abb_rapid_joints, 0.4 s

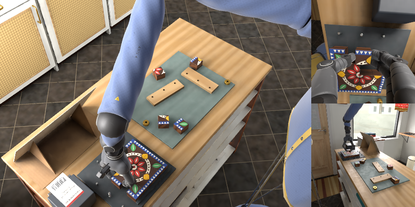R joints 100 -1 -128 96 -51 6 -152, 678 140 58, 0 0 -100, 92 -38 0, 39, tips 0 -31 176, 15 31 178, -15 30 178. Torso joints 844. Base. Camera 396 609 1189, 18 -58 -79, -95 -31 1
MoveAbsJ [99.8,-1.1,-128.5,95.7,-50.8,5.9,-152.1], vmax, fine, tool0;
g_MoveTo 39.5;
Set_thumb [0.0,-31.5,176.2];
Set_index [15.2,30.6,178.0];
Set_middle [-15.2,30.4,177.8];
Set_torso [844.2];
Set_base [0.0,0.0,0.0];

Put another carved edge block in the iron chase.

MoveAbsJ [99.1,-1.2,-128.9,95.1,-50.4,5.2,-152.4], vmax, fine, tool0;
g_MoveTo 24.9;
Set_thumb [0.0,-25.5,174.2];
Set_index [15.2,25.1,176.5];
Set_middle [-15.2,24.9,176.3];
